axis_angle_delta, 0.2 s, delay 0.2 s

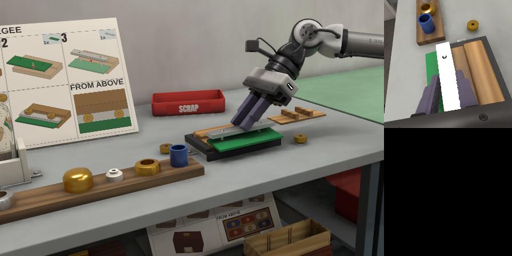R 603 240 860, -17 70 -69, 97 23 0, 25. Base. Camera -200 514 1128, 93 -20 -31, -22 -97 -5

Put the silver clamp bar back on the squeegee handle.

position: 0.0 0.0 -0.8; gripper: 1.4
base: 0.0 0.0 0.0
